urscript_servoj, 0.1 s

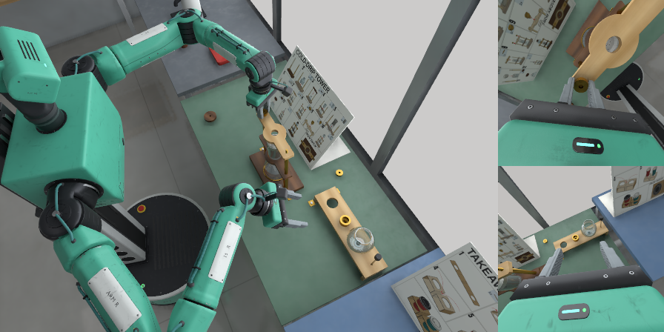R joints 89 60 -88 122 43 -72 -108, 645 -285 348, 76 -6 -64, -7 -100 1, 74. L joints 86 30 -80 92 87 -98 -167, 623 115 303, 0 -1 -100, -75 -66 1, 26. Torso joints 639. Base. Camera 514 -610 1215, 2 50 -87, 98 -18 -8
servoj([1.5616, 1.0509, -1.5440, 2.1219, 0.7529, -1.2616, -1.8801]) # right
rq_move(84) # right
servoj([1.5064, 0.5194, -1.3910, 1.6069, 1.5182, -1.7044, -2.9154]) # left
rq_move(194) # left
set_torso([0.639])
set_base([0.000, 0.000, 0.0000])

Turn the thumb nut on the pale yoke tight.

servoj([1.5051, 0.5219, -1.3915, 1.6123, 1.5185, -1.7044, -2.9125]) # left
rq_move(164) # left
